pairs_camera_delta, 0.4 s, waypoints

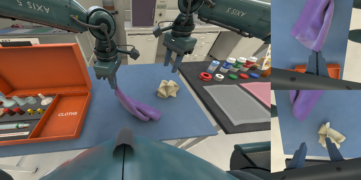R 151 -102 399, -1 71 70, -36 -66 66, 46. L -87 -19 377, -1 69 72, -19 71 -68, 2. Base. Head -5 46. Camera 455, 0 -70 -72

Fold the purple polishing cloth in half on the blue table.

R: position x=-56 y=+0 z=+35 rotation rx=-0.1 ry=-8.5 rz=-6.7 grip=+3 | L: position x=-13 y=+19 z=+1 grip=-1 | base forward=+0 left=+0 turn_left=+0.0
